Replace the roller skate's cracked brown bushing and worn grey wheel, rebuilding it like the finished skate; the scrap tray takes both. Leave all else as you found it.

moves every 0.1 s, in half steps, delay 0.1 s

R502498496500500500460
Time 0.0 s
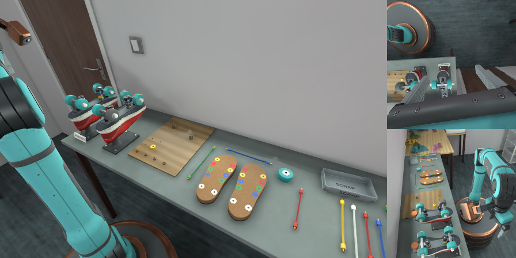C536 R310554432500600500407500536110

R513498499500500500460
R530498505500502500460
R560496515500510500460
R593498523500522500464
R614498528500536500500
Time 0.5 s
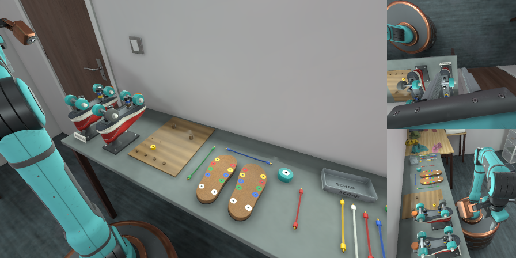C536 R317554435500600500409500541034

R621502530500544500500
R618502530501550499500
R615504530501550499500
R615506530501552499500
R618506530501552499500
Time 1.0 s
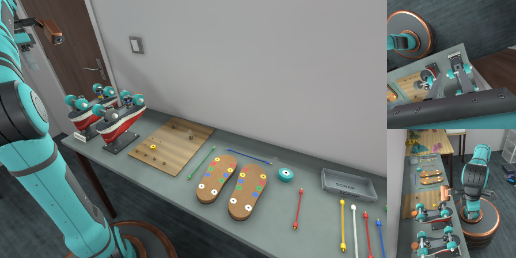C536 R341555441499600500427500568034

R618508530501552499500
R616510531501552499500
R615514530500552497500
R615516530500552497500
R615518530500552497500
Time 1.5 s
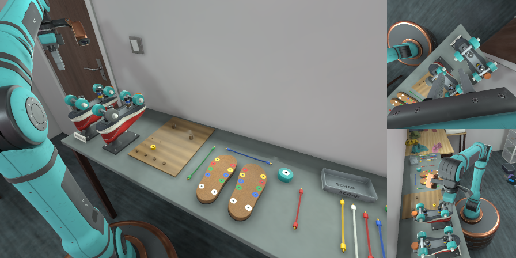C536 R365557448500600500457500590034

R615522530500550500500
R614528528500550500500
R612532530501550499500
R609538527501552499500
R608544528500552497500
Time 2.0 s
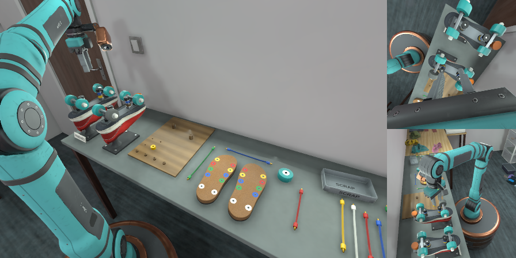C536 R388564454499600500491500600034

R602552525500552497500
R598562526500552497500
R586574522501548499500
R574586518500546500500
R553592513500536500500
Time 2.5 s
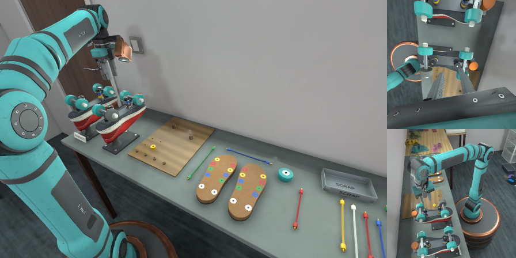C536 R407577460500600500527500596034

R535590508500524500500
R517574503
R507550499
R503528497
R500512497
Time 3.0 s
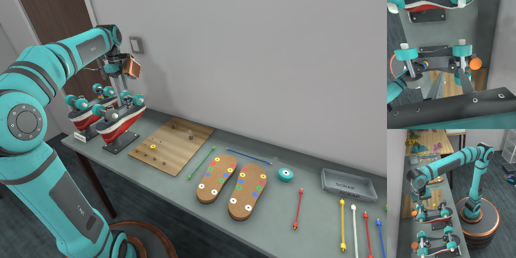C536 R411591461500600500537500593034

R500504497
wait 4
R500496497
hold
hold
hold
R501508499
R501520501
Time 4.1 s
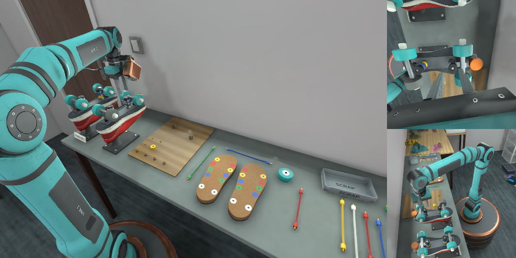C536 R411592461500600500537500593034

R501530501
R501536501
R501536499
R500532497
R500520497
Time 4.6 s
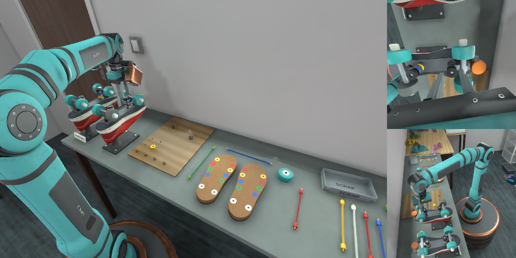C536 R412599461500600500537500593034

R500510497
hold
R501498499500500500466
hold
hold
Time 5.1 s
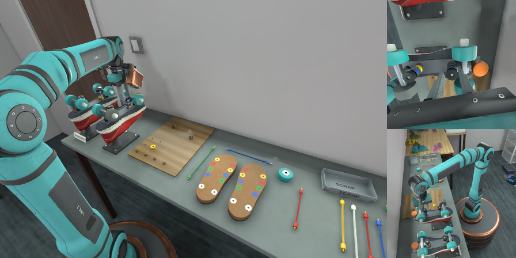C536 R412601462500600500537500593026

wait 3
R499498496501456499500
R499498496501412499500
R499498496500374500500
R499498496500362500500
R499498496500358500500
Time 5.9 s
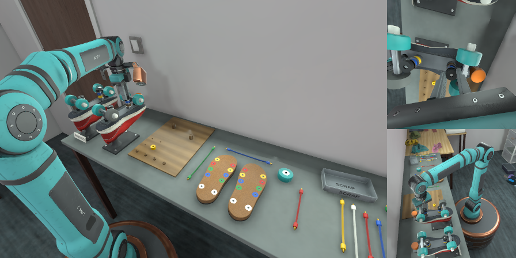C536 R412601462500600500491500600024

R500496497500356500500
R499496496500356500500
R499496496500356500500
R499496496500358500500
R499496496500358500500
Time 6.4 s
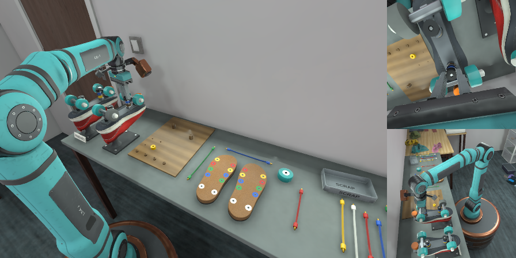C536 R412601462500600500411500546024

R499496496500358500500
R499496496500358500500
R499496496500356500500
R499496496500356500500
R499496496500356500500
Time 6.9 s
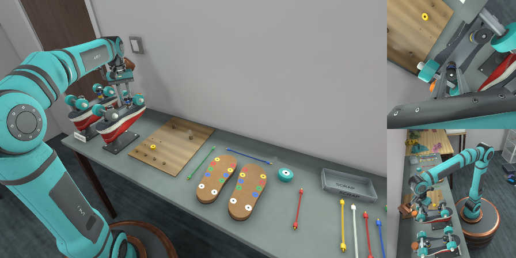C536 R412601462500600501413500450024

R499496496500358500500
R499496496500358500500
R499496496499358499500
R499496496499358499500
R499496496499356499500
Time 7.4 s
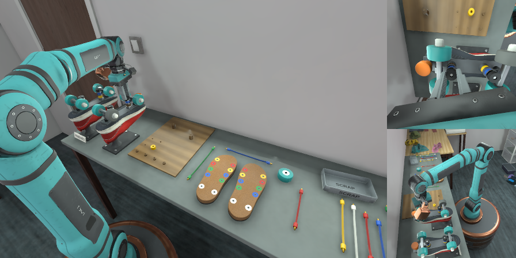C536 R412601462500600501496501400024

R499496496497356500500
R499496496497356500500
R499496496497358500500
R499496496497366500500
R499496496497402500500
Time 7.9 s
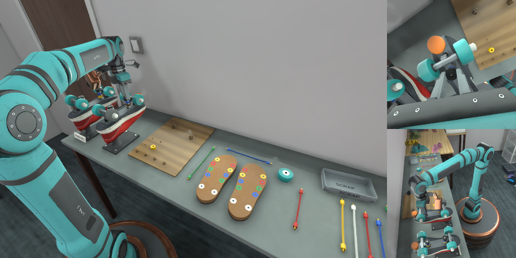C536 R412601462500600501582500443024

hold
hold
R499496496499494499500
hold
hold
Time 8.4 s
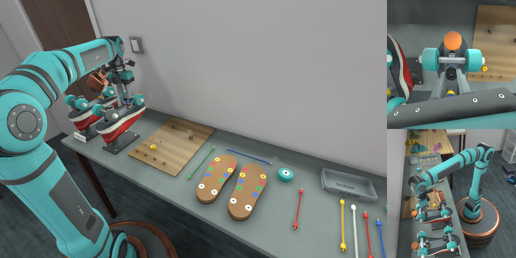C536 R412601462500600500596500473024

hold
R500498497500500500500
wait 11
R500498497500500500510
R500498497500500500509
hold
hold
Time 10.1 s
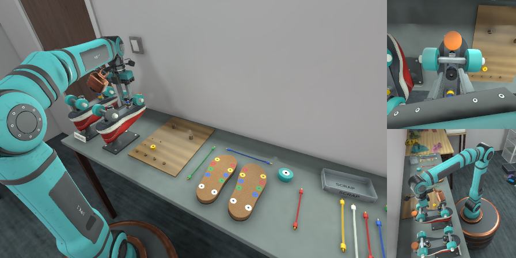C536 R412601462500600500596500473033

R501498499500504500500
R500496497500540500500
R500496497500582500500
R499496496500618500500
R500498497500632500500
R500498497500638500500
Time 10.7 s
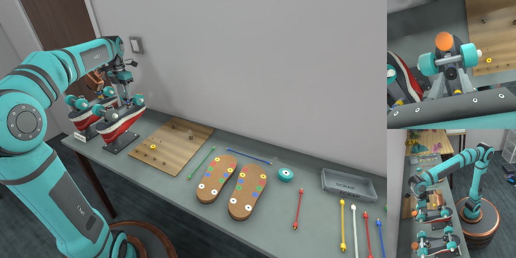C536 R412601461500600500575500434033

R500498497500638500500
R500498497500638500500
R500498497501638501500
R500498497503638500500
R500498497501638499500
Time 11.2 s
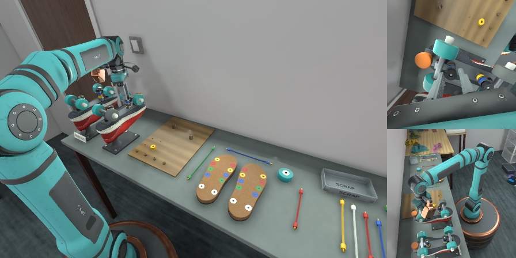C536 R412601461500600499487499401033

R500498497501638499500
R500498500500638500500
R500498500500638500500
R500498497500638500500
R500498497501638499500
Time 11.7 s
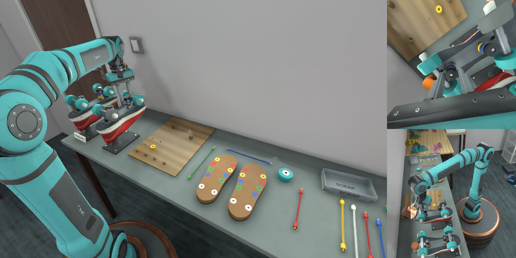C536 R412601462500600499411499455033

R500498497501638499500
R500498497501638499500
R500498497500638500500
R500498497500638500500
R500498497500638500500
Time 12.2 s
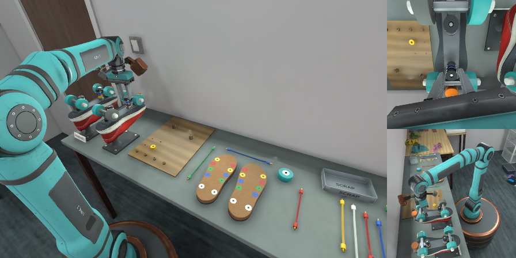C536 R412601461500600500413500549033

R500498500500640500500
R500498500500640500500
R500498500500638500500
R500498497499638499500
R500498497499638499500
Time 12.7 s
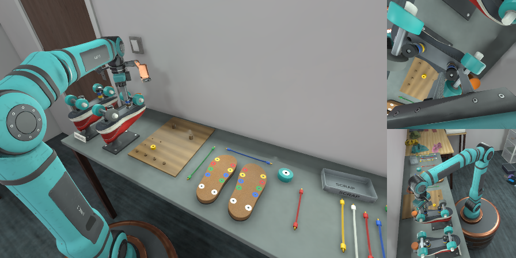C536 R412601462500600501493499600033

R500498497500638500500
R500498497500638500500
R500498497500634500500
R500498497500598500500
R500498497500556500500
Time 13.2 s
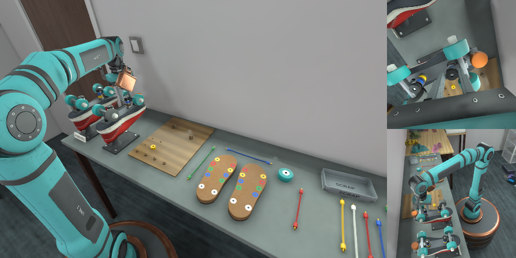C536 R412601461501600500579499562033

R500498497
R500498497499504501467
hold
hold
hold
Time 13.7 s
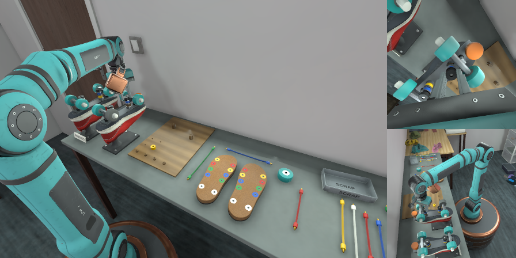C536 R412601461500600500587500549024

R499498499500496500500
R499498499500460500500
R499498499500418500500
R499498499500382500500
R499498499500366500500
R499498499500362500500
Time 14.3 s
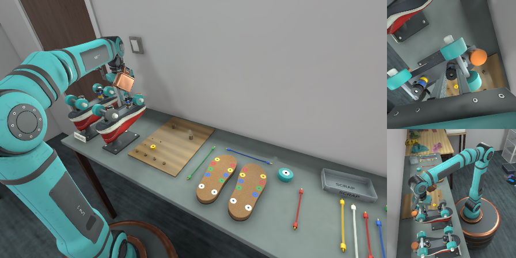C536 R412601462500600500558500581024

R497498497500360500500
R497496497500360500500
R497496497500360500500
R499496496500360500500
R499496496500360500500
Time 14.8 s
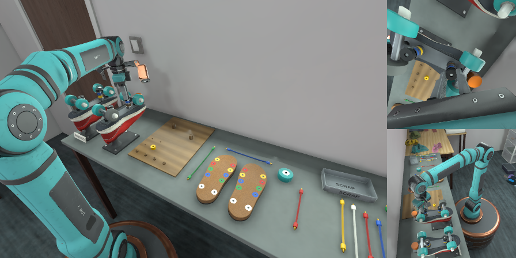C536 R412601462501600500465500594024

R499496496499360501500
R499496496499360501500
R499496496500360500500
R499496496500360500500
R499496496500360500500
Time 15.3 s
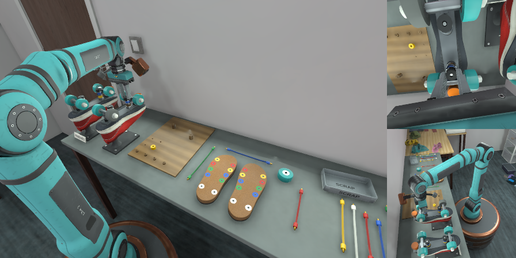C536 R412601462500600500403500523024

R499496496500360500500
R500496494500360500500
R500496494500360500500
R500496494500360500500
R500496494499360499500
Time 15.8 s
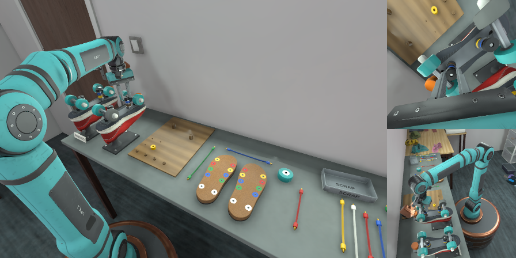C536 R412601462500600501427500432024

R500494494499360499500
R502494496499360499500
R502494496500360500500
R502494496500360500500
R502494496500360500500
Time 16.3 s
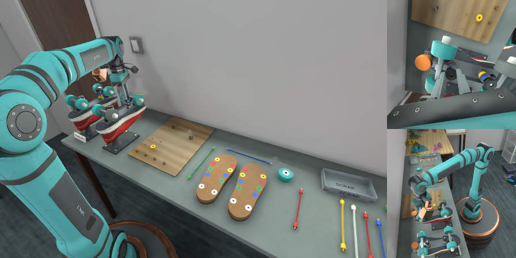C536 R411601462500600500517500401024

R502494496499360499500
R500494497499362499500
R500494497499368499500
R500494497499402499500
R500494497499444499500
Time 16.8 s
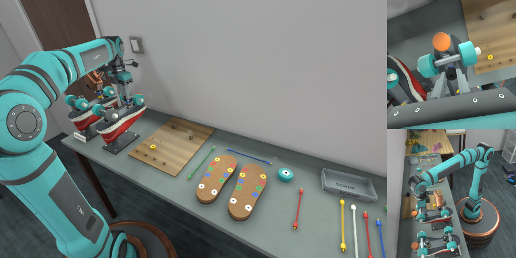C536 R412601461500600500591500458024

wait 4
R500498497500500500500
hold
hold
hold
R500498497500500500510
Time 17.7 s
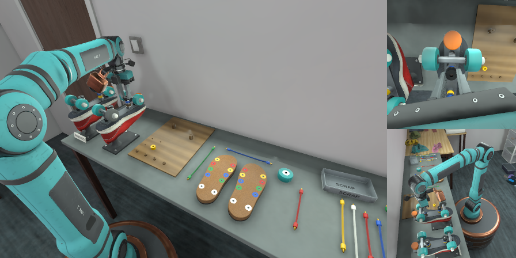C536 R412601461500600500596500473024

R500498497500500500509
hold
hold
R501498499500512500500
R500496500500552500500
R499494499500594500500
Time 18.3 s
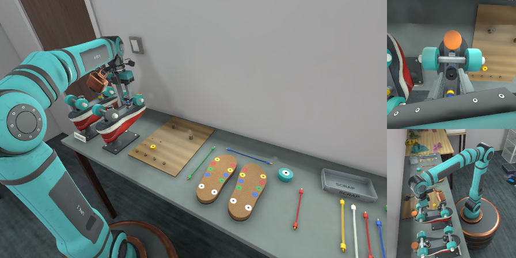C536 R412601461500600500595500470033

R499494499500624500500
R500496497500634500500
R500498497500638500500
R500498497500638500500
R500498497501638499500
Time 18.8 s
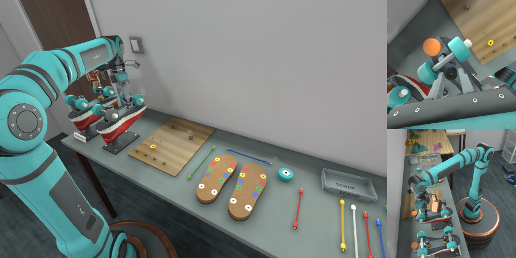C536 R412600462500600499539499408033

R500498497501638499500
R500498497501638499500
R500498497503638500500
R501498499503638500500
R501498499501638501500
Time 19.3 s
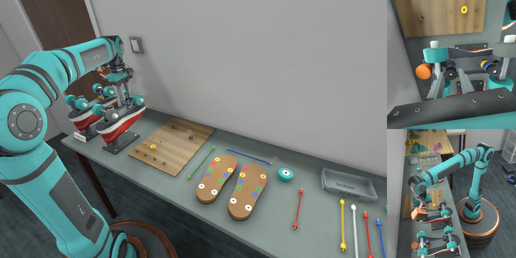C536 R412600461500600500445500416033

R500498497500638500500
R500498497500638500500
R500498497500638500500
R500498497501638499500
R500498497501638499500
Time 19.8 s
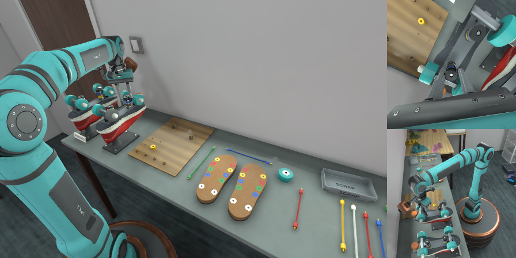C536 R412600461499600500400499499033

R500498497499638499500
R499498499500638500500
R500498500500638500500
R500500500500638500500
R500498497500638500500
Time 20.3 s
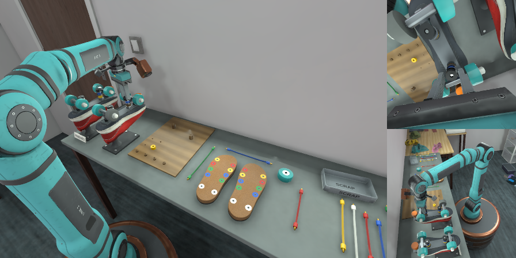C536 R412601462500600500443500582033

R500498497500640500500
R500498497500640500500
R500498497500638500500
R501498499500638500500
R500498497500638500500
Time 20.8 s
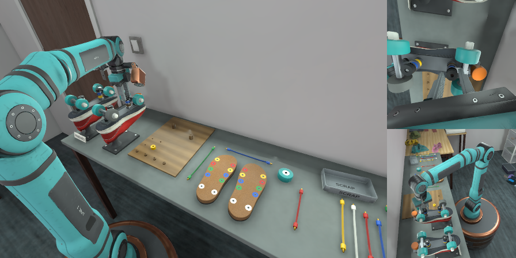C536 R412601461500600501537499593033

R500498497499626501500
R500498497499586501500
hold
hold
R500498497500502500467
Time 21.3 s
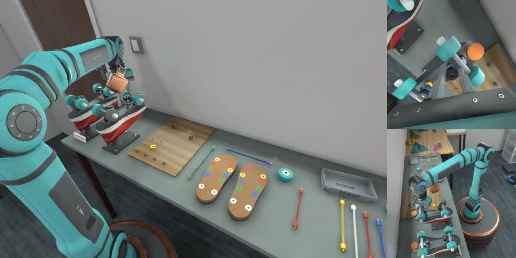C536 R412601461500600500587500549033

hold
hold
hold
R499498499500486500500
R499498499500448500500
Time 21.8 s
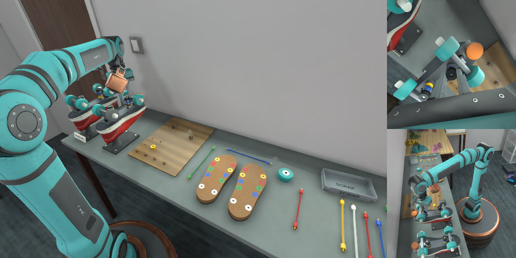C536 R412601461500600500587500550024

R499498499500406500500
R499498499500376500500
R499498499500364500500
R499498499500360500500
R497496497500360500500
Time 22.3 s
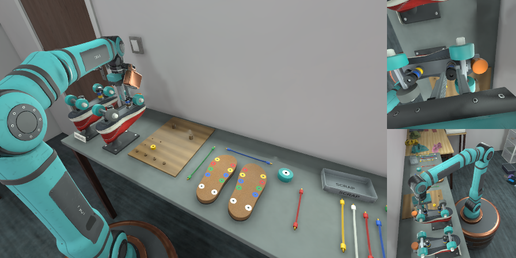C536 R412601462500600500526500596024

R497496497500360500500
R497496497500360500500
R497496497500360500500
R499496496500360500500
R499496496500360500500
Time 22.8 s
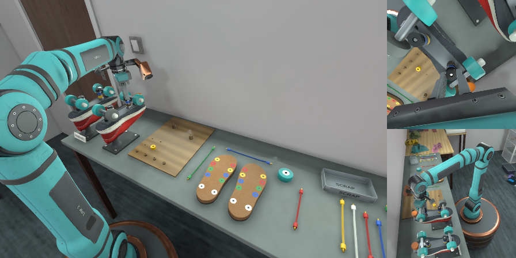C536 R412601462500600500434500576024

R499496496500360500500
R499496496500360500500
R499496496500360500500
R499496496500360500500
R499496496500360500500
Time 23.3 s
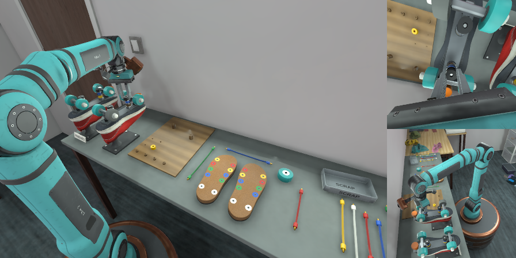C536 R412601462500600500401500487024

R499496496500360500500
R499496496500360500500
R500496494500360500500
R500494494500360500500
R500494494500360500500
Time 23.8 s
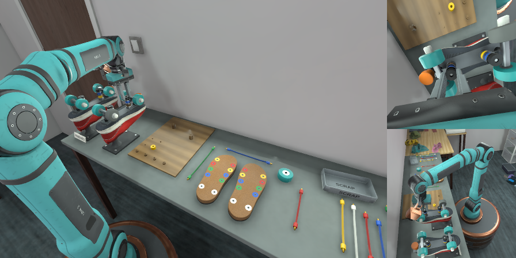C536 R412601462500600500455500411024

R502494496500360500500
R502494496500360500500
R502494496500360500500
R500494497500360500500
R500494497500362500500
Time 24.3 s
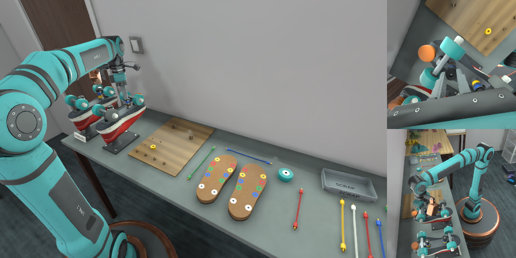C536 R412600462500600500550500414024

R500494497500362500500
R500494497500376500500
R500494497500414500500
hold
hold
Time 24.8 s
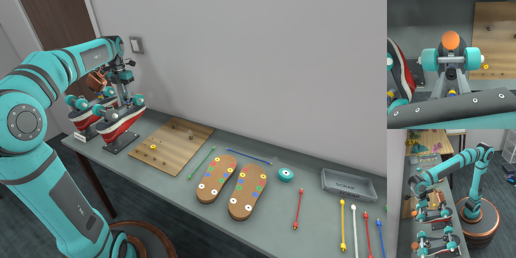C536 R412600461500600500596500472024

R500494497500496500500
hold
hold
R500498497
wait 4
R500498497500500500510
R500498497500500500509
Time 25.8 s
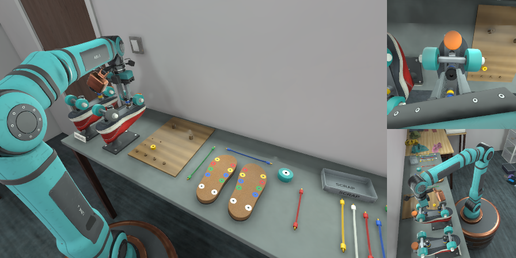C536 R412600461500600500596500473024

hold
hold
R501496499500524500500
R501496499500566500500
R499494499500606500500
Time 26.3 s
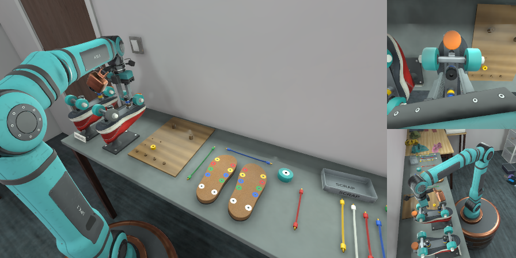C536 R412600461500600500593500462033

R499496499500628500500
R499496499500636500500
R500498497500638500500
R500498497501638499500
R500498497501638499500
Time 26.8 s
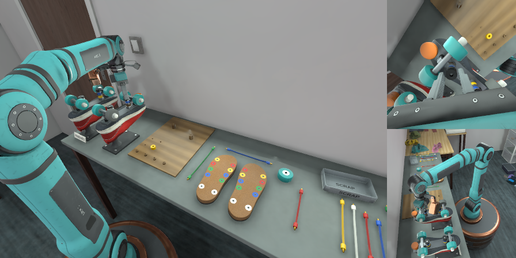C536 R412600462500600499524499403033

R500498497501638499500
R500498497501638501500
R500498497501638501500
R500498497501638501500
R500498497501638499500
